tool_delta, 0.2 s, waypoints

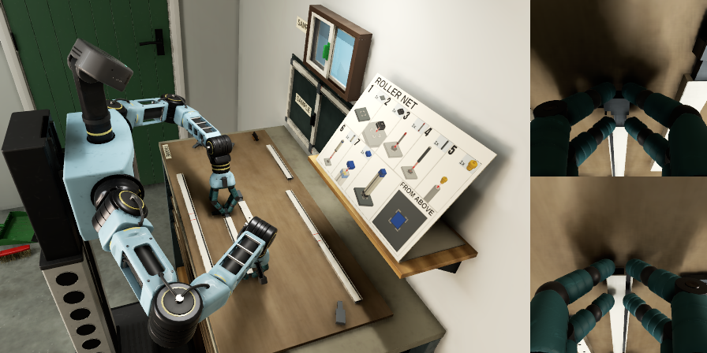R 3 904 761, -10 95 29, -94 0 -33, 8, tips 19 -11 131, 19 14 131, -19 12 131, -19 -12 131. L -91 904 1029, 10 95 -29, 95 0 32, 4, tips 19 10 131, 19 -10 131, -19 -11 131, -19 14 131. Base. Camera 937, 3 60 80, 100 -6 0

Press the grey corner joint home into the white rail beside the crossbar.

R495500502500500500495t500502499i500497500m500498500r500502500 L490500504500500500498t500498499i500502500m500502499r500497500 B500500500
